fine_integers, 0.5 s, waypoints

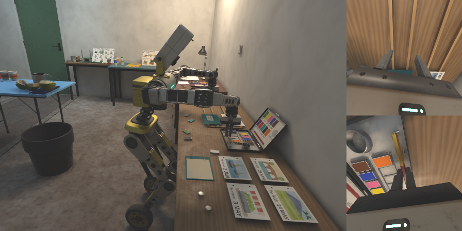R 484 -65 42, 0 0 -100, -98 -19 0, 10. L 338 402 97, 1 0 -100, 100 4 1, 60. Base. Camera 402 -1204 596, -21 90 -38, 97 24 4
48442,-6546,4236,-24187,19990,-33,1029,33781,40190,9656,21787,22591,75,5965,0,0,0

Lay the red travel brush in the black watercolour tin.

48332,-6429,2873,-24175,19998,-36,0,33778,40190,9656,21826,22543,56,5965,-42,4,-1
